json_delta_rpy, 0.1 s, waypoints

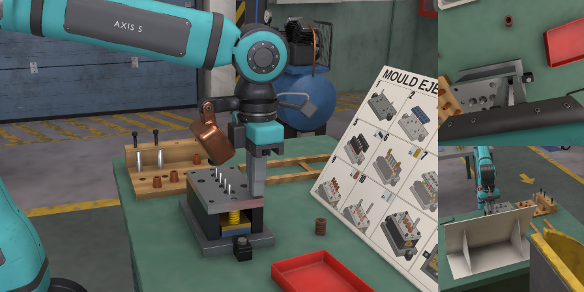R 426 -66 101, 0 0 -100, 4 -100 0, 11. Camera 171 -744 431, 26 91 -34, 96 -27 -1

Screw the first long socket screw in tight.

{"arm": {"position": {"x": 0.6, "y": 0.1, "z": 0.3}, "rotation": {"roll": 0.2, "pitch": -0.3, "yaw": 5.8}, "grip": 0.00}}
